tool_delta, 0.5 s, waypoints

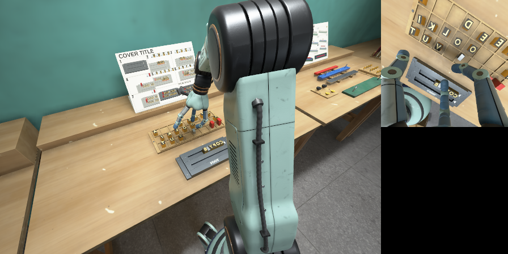R 10 463 513, -17 98 -9, 86 19 46, 72, tips 0 -82 147, 22 12 147, -21 13 147. Base. Camera 577, 0 69 72, 100 0 0

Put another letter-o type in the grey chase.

R564504550499501503499t500500500i500500500m500500500
